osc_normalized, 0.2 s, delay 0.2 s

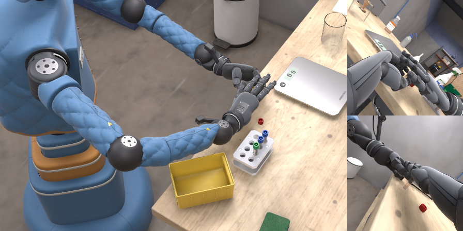R 639 -281 2, 40 38 -83, 59 58 56, 29, tips 58 103 74, 33 141 98, 6 155 99, -22 144 97. L 648 -256 41, 2 -100 -10, -100 -2 0, 17, tips 17 -30 123, 25 -64 125, 6 -63 124, -13 -41 64. Camera 315 -1375 1409, 5 62 -78, 98 -17 -7

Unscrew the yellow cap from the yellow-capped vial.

[0.000, 0.001, 0.017, 0.000, 0.000, 0.000, 0.74, 0.000, 0.000, 0.000, 0.000, 0.000, 0.000, 0.000, -0.010, 0.007, 0.000, 0.000, 0.000, 0.000, 0.002, 0.000, 0.000, 0.000, 0.000, 0.40, 0.000, 0.000, 0.000, -0.003, 0.012, 0.001, 0.000, 0.000, 0.000, 0.000, 0.000, 0.000]
